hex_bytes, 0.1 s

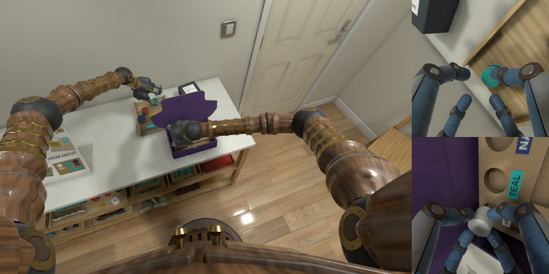R -151 847 533, -37 81 46, -45 28 -85, 37, tips 0 -29 178, 30 -1 177, 0 28 177, -30 -1 177. L -324 830 803, 21 88 42, 35 33 -88, 53, tips 0 37 179, 36 0 179, 0 -36 179, -37 0 179. Base. Camera 918, 0 86 52, 100 0 0

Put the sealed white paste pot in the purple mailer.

800800800800800800E258008008008008008008008008008008008007FE80D7F9800800800B97800800800800800800800800800800800800800800800
